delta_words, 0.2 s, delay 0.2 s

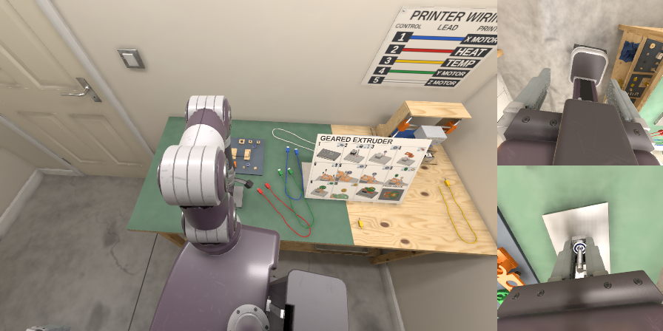R -81 807 359, 1 100 1, -7 1 -100, 20. L -466 630 -131, 0 100 0, 18 0 98, 94. Base. Head -79 58. Camera 1702, 0 85 53, 100 0 0

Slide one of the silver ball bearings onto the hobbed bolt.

R right 1 down 1 open 20 L right 0 B500500500
